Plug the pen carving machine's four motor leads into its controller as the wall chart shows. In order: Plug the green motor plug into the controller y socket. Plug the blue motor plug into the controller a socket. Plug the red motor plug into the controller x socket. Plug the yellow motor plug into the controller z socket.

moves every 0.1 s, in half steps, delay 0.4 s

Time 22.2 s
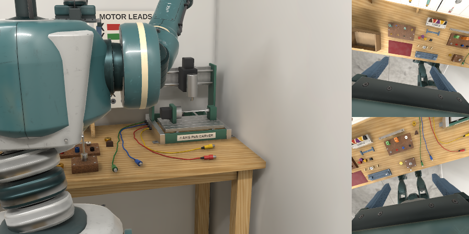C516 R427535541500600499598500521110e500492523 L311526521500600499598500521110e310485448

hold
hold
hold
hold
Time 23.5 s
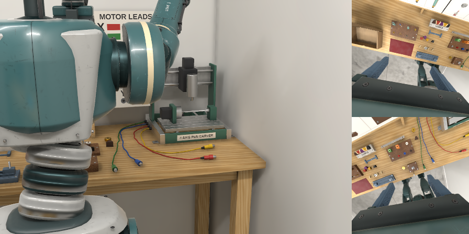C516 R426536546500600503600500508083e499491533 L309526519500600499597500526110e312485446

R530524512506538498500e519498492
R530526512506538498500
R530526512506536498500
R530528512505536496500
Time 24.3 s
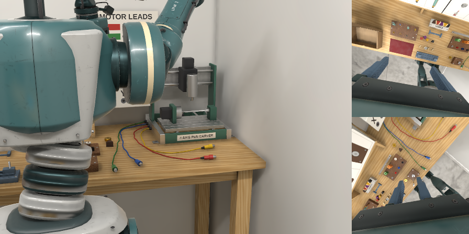C516 R438545550506599511588500453034e508490530 L309526519500600499596500526110e312485446

R528536508505538496500e504500499
R526536507503536495500
R525534505503536495500
R522536505503538495500
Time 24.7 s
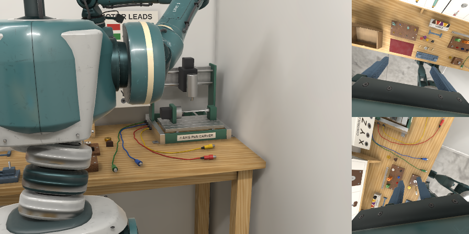C516 R444551553512599512571500430034e511492530 L309526519500600499596500526110e312485446

R521538504503538495500
R520538502502538493500
R518536500502538493500
R516536500502538493500
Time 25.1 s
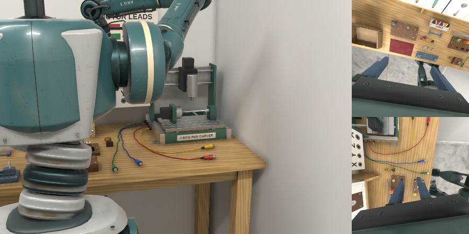C516 R450559554519598511549500413034e512493530 L309526519500600499596501526110e312484446

R513536497501536494500e488506507
R512536495501536494500
R509536495501538494500
R506536492501538494500
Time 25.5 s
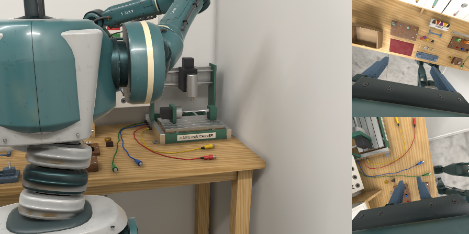C516 R454567554526596506522500403034e510495532 L309526519500600499596500526110e312484446

R505538491498538494500
R502536490498538494500
R501536489498536494500e496532517
R499536486498536494500e496536517
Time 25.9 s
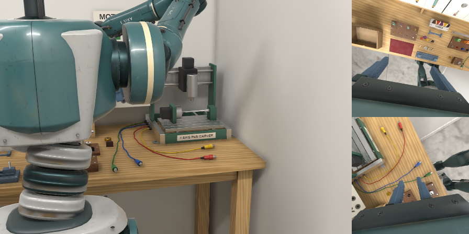C516 R457575554531595499495500400034e508497534 L309526519500600499596500526110e312485446

R497536487498538494500
R494534487498538494500
R493534485496538495500
R493534482496538495500
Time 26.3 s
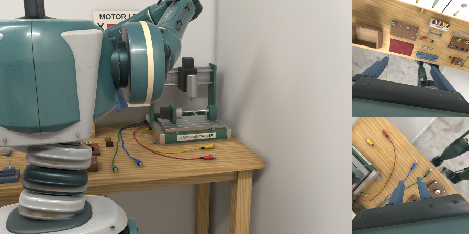C516 R458583551534593488467500405034e505502537 L309526519500600499597500526110e312484446

R493534482496536495500e500530510
R490534482495536497500e506540511
R489534483495538497500e505538509
R489534483496538498500e502528506
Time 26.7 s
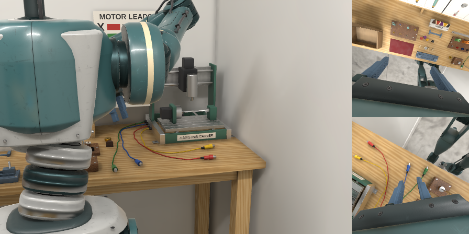C516 R457590548533591476442500419034e503507540 L309526519500600499596500526110e312485446

R489532480496538498500
R489532480495538497500
R489534483495536497500
R492540484496528498500
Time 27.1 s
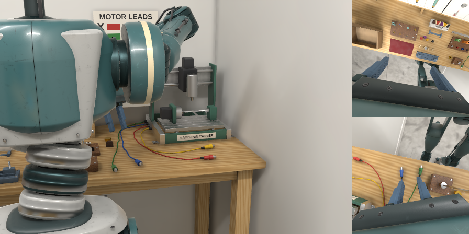C516 R455598544528589465422500438034e503515542 L309526519500600499596501526110e312484446

R493544482497518500500
R497544484
R500538490500502500500
R501522494
